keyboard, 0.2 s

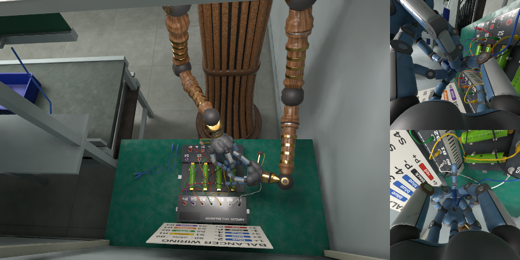R 51 1218 320, 28 72 -63, 89 6 46, 31, tips 0 -25 179, 25 0 179, 0 26 179, -25 0 179. L 46 1235 309, -93 20 31, 37 53 76, 4, tips 0 12 160, 116 0 177, -1 -11 160, -115 0 177. Base. Camera 1466, -9 92 39, 99 10 0

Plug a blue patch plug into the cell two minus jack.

R> d1 r1 x9 thumb 0 6 0 index -6 0 0 middle 0 -5 0 ring 6 0 1 L> x4
